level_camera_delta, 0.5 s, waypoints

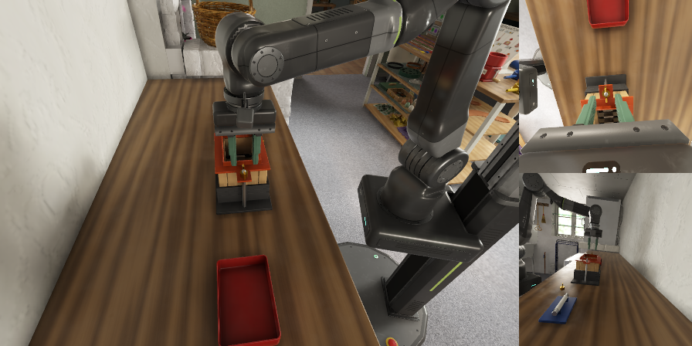R -21 339 426, 0 100 0, -99 0 -15, 34. Base. Camera 502, 2 67 75, 100 -3 0

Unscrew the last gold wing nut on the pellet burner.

R500535501500502501500 B500500500
